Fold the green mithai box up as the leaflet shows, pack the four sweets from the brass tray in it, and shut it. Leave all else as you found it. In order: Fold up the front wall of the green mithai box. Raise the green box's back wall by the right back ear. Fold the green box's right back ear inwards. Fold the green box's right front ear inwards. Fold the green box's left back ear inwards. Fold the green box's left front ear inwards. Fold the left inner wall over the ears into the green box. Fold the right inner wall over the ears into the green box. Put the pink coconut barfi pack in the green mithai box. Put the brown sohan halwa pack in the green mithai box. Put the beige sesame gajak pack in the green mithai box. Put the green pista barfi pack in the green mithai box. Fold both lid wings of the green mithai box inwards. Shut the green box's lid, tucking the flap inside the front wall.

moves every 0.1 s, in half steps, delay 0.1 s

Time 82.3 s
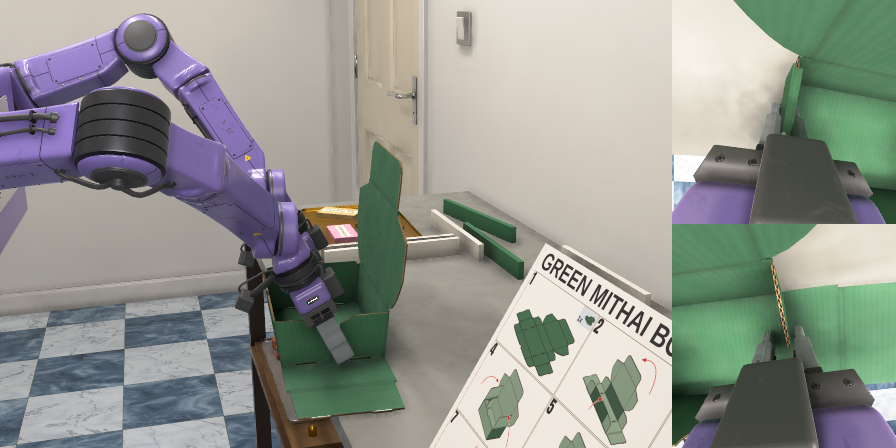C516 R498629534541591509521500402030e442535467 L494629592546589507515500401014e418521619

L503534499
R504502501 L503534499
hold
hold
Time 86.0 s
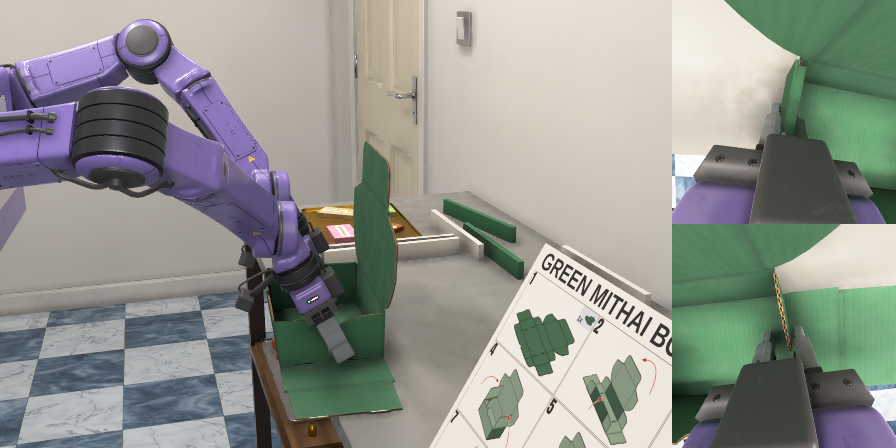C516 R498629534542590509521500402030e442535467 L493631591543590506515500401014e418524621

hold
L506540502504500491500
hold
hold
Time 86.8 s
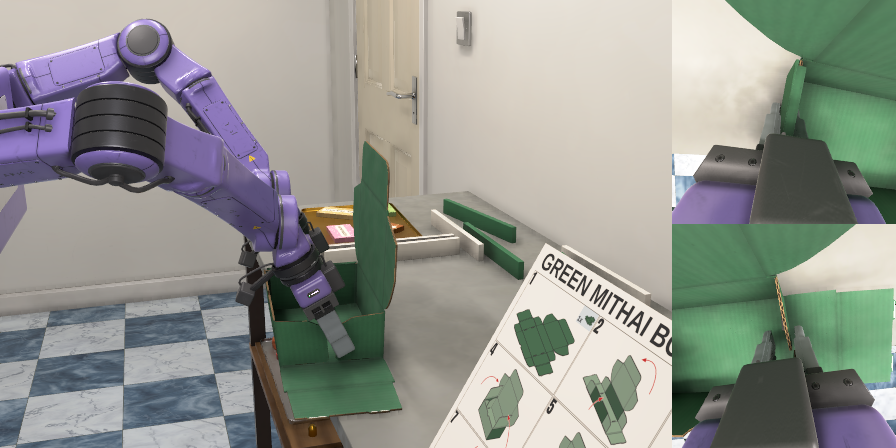C516 R498625534541591509521500402030e442533466 L493631591542590506515500401013e418524620

R485410464517496511500
R475448429531492519487
R467486405542488524500
R462510392548488526494 L504504500
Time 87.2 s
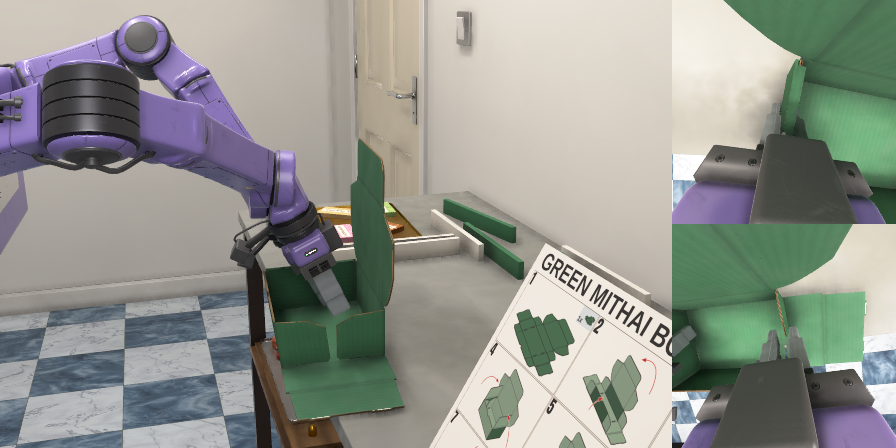C516 R496609529536592519523511403017e433529449 L493630592545589507515500401013e418522619

R462532392548488526500
R461546394546488525497
R464554397546488525500
R465558395545488522495
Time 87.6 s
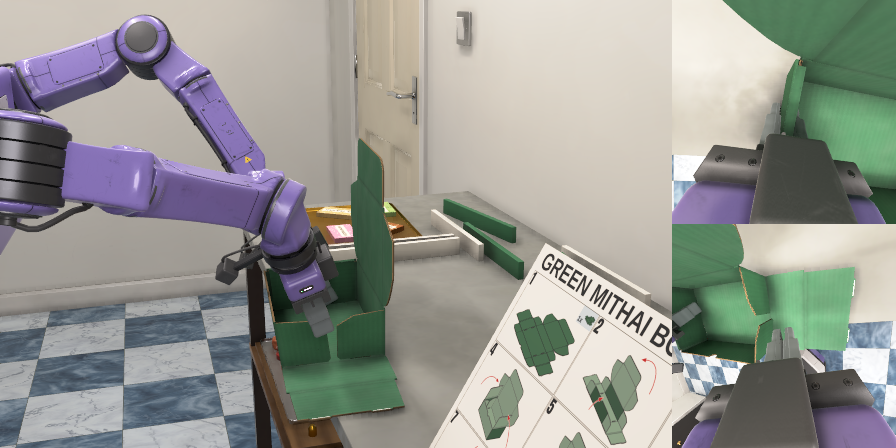C516 R490613512521588543526538411005e420539431 L493630592545589507515500401013e418522619

R469560395541488521500
R474562394536490517500
R484566394525494512500
R496566399517496507500
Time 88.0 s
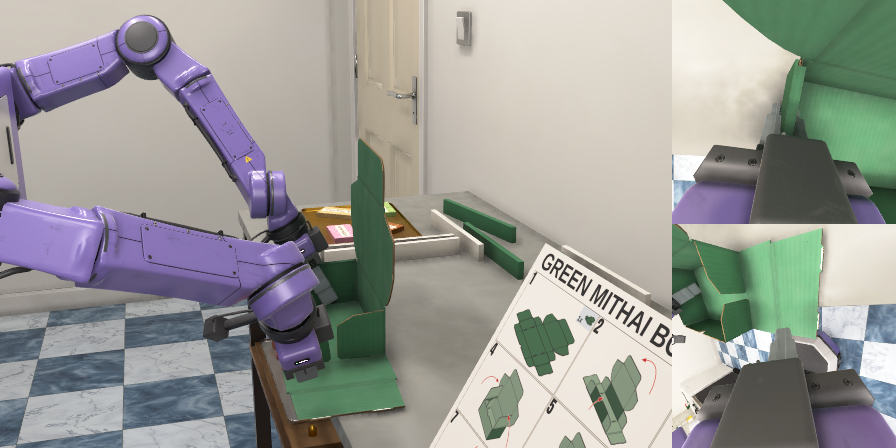C516 R485623495508578562525559423000e412546425 L493630592545589507515500401013e418522619

R502550425507498503500
hold
R502514484
hold
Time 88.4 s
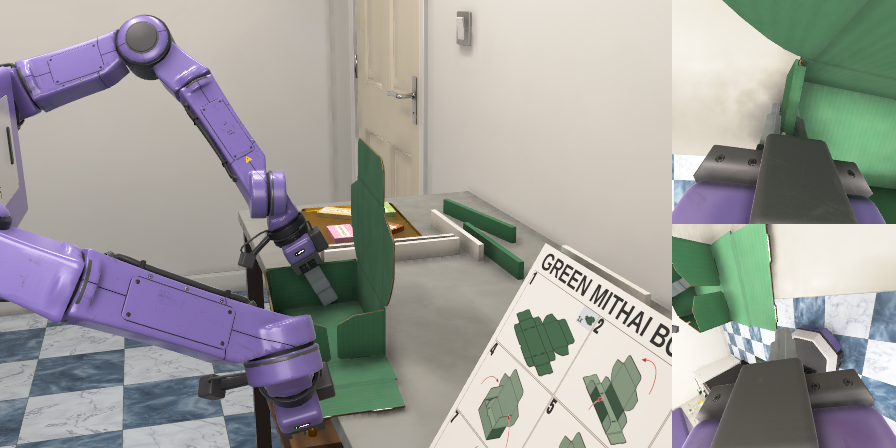C516 R485630484506575566525563427000e412548425 L493630592545589507515500401013e418522619

hold
R500502500
hold
hold
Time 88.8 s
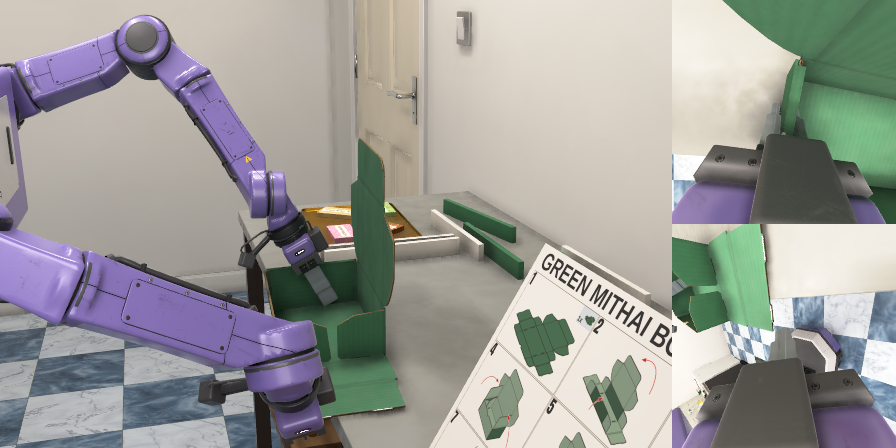C516 R485630484506575566525563426000e412549425 L493630592545589507515500401013e418522619

hold
hold
hold
hold
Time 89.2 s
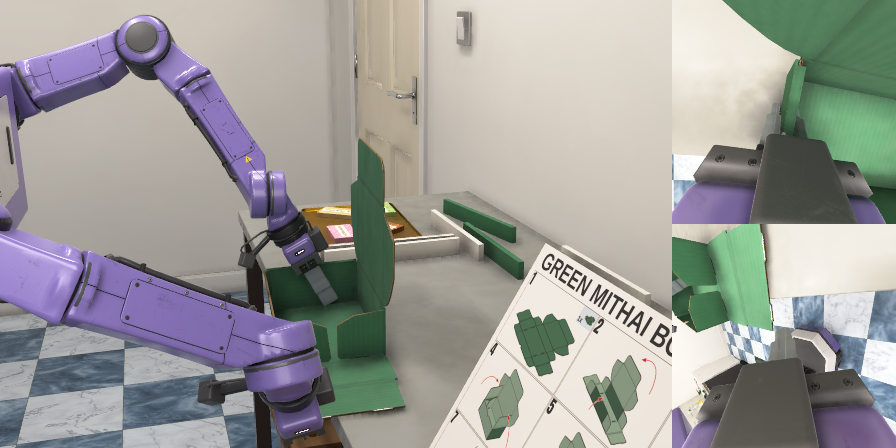C516 R485630484506575566525563426000e412549425 L493630592545589507515500401013e418522619

R498500499
hold
hold
hold
R500520517
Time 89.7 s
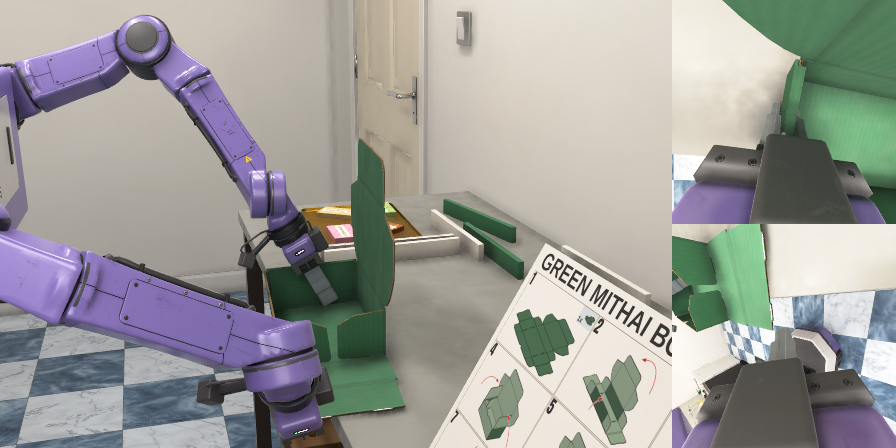C516 R484630484506575566525563426000e411548425 L493630592545589507515500401013e418522619

R500540532500502500500e516516513
R498556547e527522519
R498556549500504500500e525522519
R495522543501502503500
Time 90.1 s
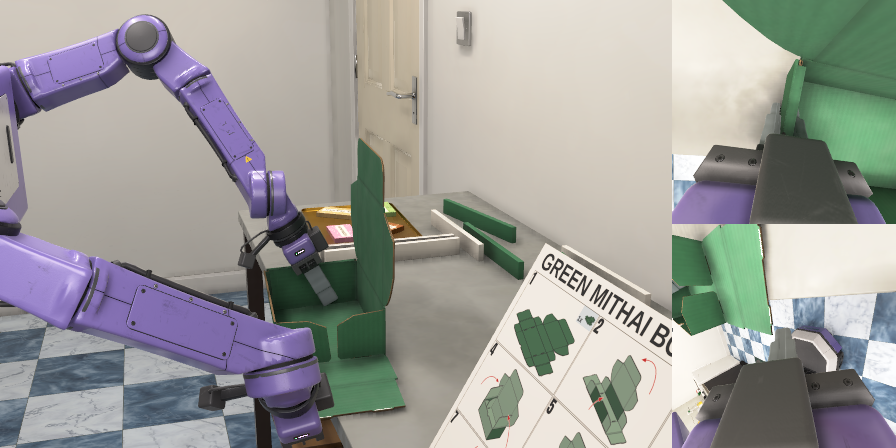C516 R484636488506575566524563426000e415551427 L493630592545589507515500401013e418522619

R497478535504500506500
R498440527506500513500
R499424523506500517510
R501418529501500520507
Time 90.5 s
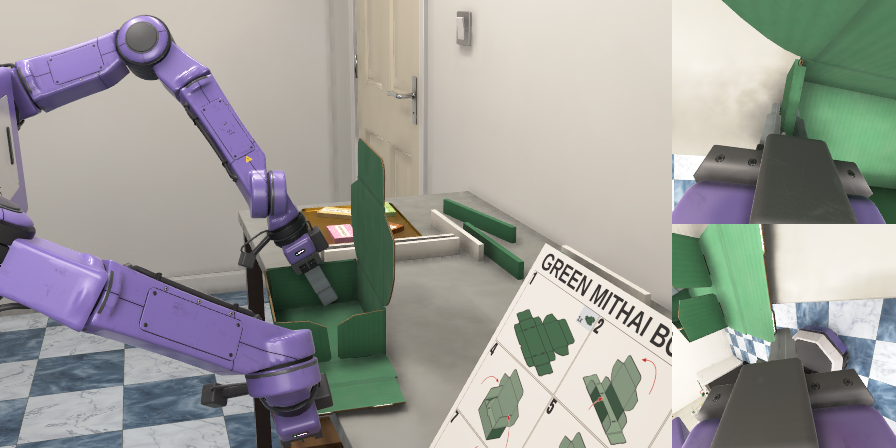C516 R484633493504574567521565427000e415550428 L493630592545589508515501401013e418522619

R501418530496498520505
R501418529491500518500
R500422532486500514526
R500426537479500509500
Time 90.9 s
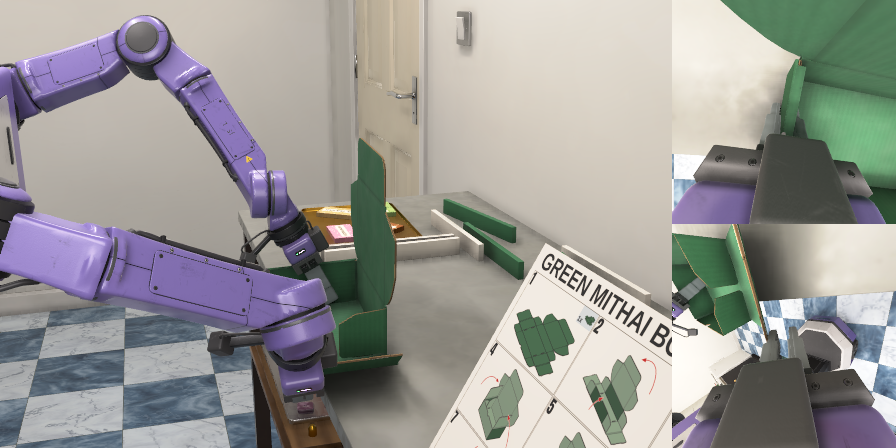C516 R484622497497575567516566427015e416546428 L493630592545589508516500401013e418522619

R502430542475500503520e514468512
R504438549470502499500
R505444556469502496511
R507454563467502495500
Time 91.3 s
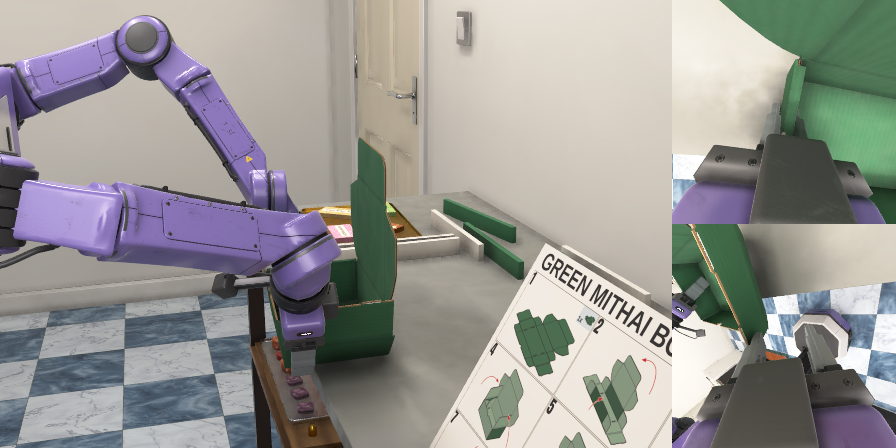C516 R484610504495583555514555418069e419539431 L493630592545589507516500401013e418522619

R507462568469502496506
R509468573469502496500
R511474574472502495500
R515484569478502495500
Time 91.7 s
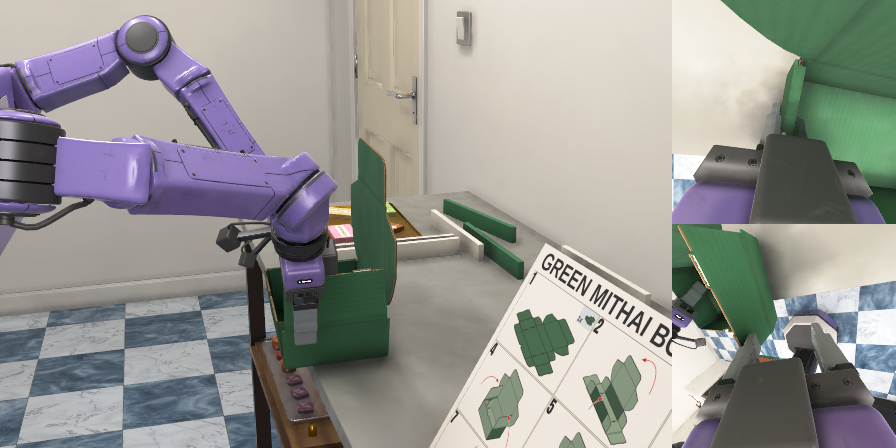C516 R485604515497591540514540410074e427532440 L493630592545589507516500401013e418522619

R522496563483502495500
R526504558487504495500e539488559
R530510555490504494500
R528518554492504493500
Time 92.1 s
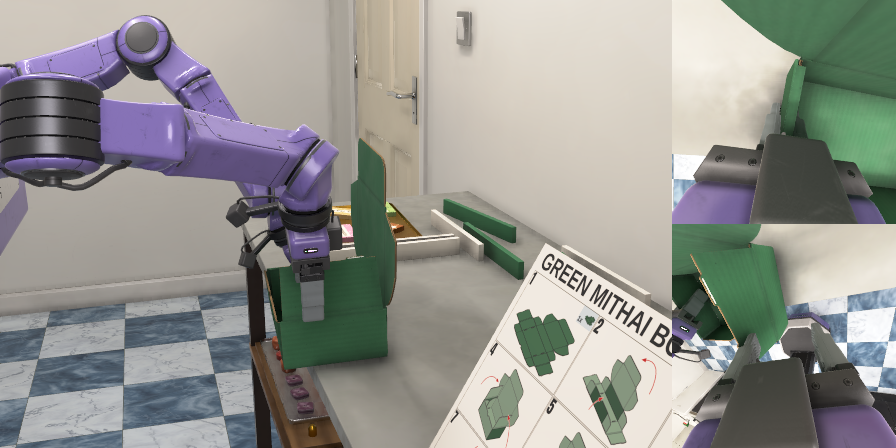C516 R487603523500595532514532406074e432528447 L493630592545589507516500401013e418522619

R530524553493504491496
R530532549496504488500
R531538545497504486496
R532542539499504487500
